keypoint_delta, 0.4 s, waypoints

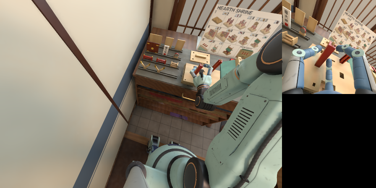R 378 522 414, 23 17 96, 97 0 -23, 44, tips 0 -30 147, 26 15 147, -26 15 146. Base. Camera 641, 0 91 42, 100 0 0

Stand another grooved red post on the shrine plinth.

R500431499505501500496501502t500499500i499500500m499501500 B500500500
